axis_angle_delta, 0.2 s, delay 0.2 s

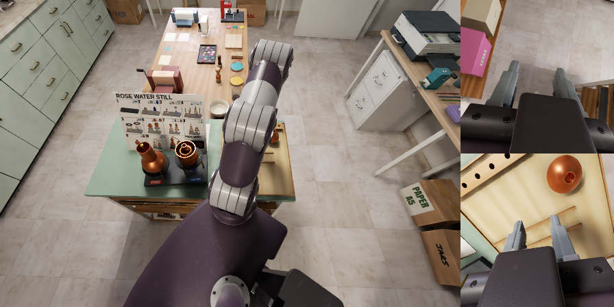R 176 -609 159, 3 -8 -100, -96 -27 -1, 38. L 354 392 245, 58 40 -71, 57 -82 1, 52. Base. Head -55 60. Camera -21 -56 877, 28 -41 -86, -82 -57 0

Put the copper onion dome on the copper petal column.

right position: -4.5 -6.0 -2.3; rotation: -0.16 0.04 -0.99 7.2
left position: 0.0 0.0 0.0; rotation: 0.72 0.45 0.53 0.1
base: 0.0 0.0 0.0
